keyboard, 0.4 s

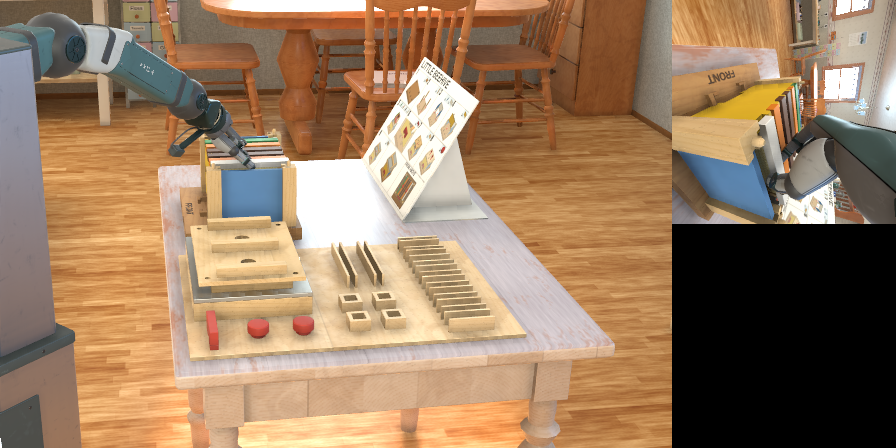R -162 647 1967, 65 75 14, -19 -2 98, 10, tips 16 29 124, 16 63 125, 7 45 62. Base. Camera 804, 1 37 93, 100 -2 0

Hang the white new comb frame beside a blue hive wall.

> r35 index 0 1 0 middle 0 -1 5
